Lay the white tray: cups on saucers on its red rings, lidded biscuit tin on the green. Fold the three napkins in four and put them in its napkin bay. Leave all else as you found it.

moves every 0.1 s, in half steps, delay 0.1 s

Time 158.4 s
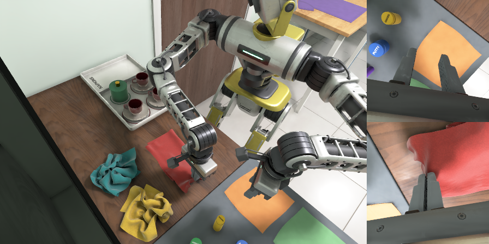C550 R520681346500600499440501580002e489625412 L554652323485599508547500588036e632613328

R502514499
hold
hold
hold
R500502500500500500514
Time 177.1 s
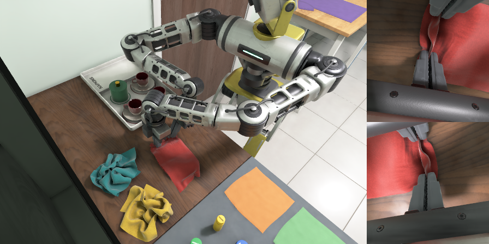C550 R500685392470593476438500579002e462630452 L486686381502600497562496421002e555626364

hold
hold
R502490496 L504490492501500502500
R507478492 L507476490506500505500
R509472488 L509468488
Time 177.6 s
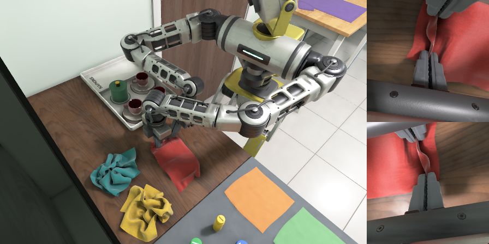C550 R500684391471593477438500579002e462629452 L487685380501600498561497421002e555626363

R510472487 L509470488
R510474487 L510474487
R512474486 L511476484e509482483
R512476483 L512476483e511482481
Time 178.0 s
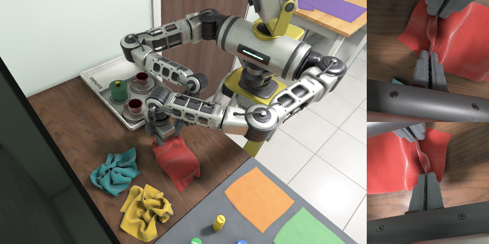C550 R502678388471593477438500579002e462627448 L489679378500600500562500421002e558624358

R512480483 L512480483e514488482
R507488490 L507488490
R503496498 L502496496
hold
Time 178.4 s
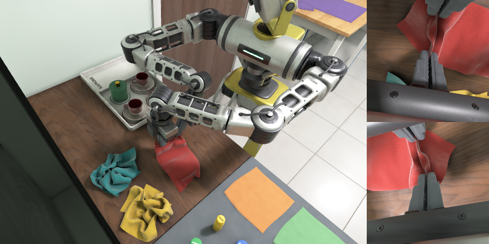C550 R504674386470593477438500579002e464625443 L491675375500600500562500421002e561621355

hold
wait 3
R493510508 L493510508
R489520516 L489520516
R486524518 L486524518
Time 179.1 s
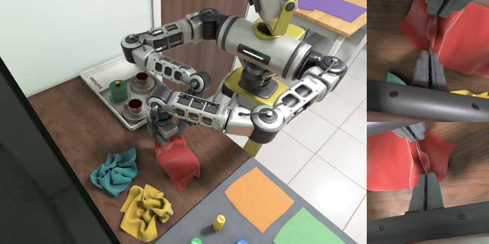C550 R504675386470593477439500579002e464625444 L491676375500600500561500421002e560621355

R486522518 L486524518
R486522518 L486522518
R486522518 L486522518
R486522518 L486522518
